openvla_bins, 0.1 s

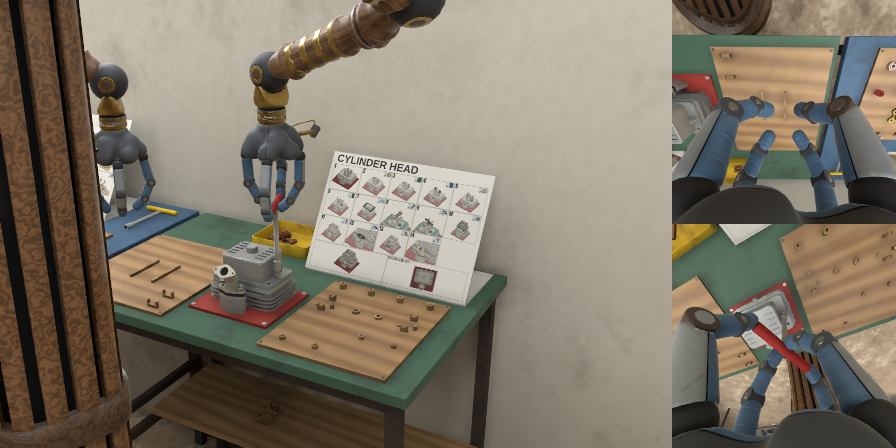R -131 -42 1688, 0 93 36, -14 36 -92, 103, tips 0 -61 178, 14 0 178, 0 61 178, -13 0 178. L -493 -45 1817, 0 93 36, -96 10 -26, 46, tips 0 33 179, 33 0 179, 0 -33 179, -33 0 179. Base. Camera 807, 0 -93 -36

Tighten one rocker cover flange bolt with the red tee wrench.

128 129 129 128 123 126 115 128 128 128 128 128 128 128 128 128 128 128 128 128 128 128 128 128 128 60 128 128 128 128 128 128 128 128 128 128 128 128 128 128 128
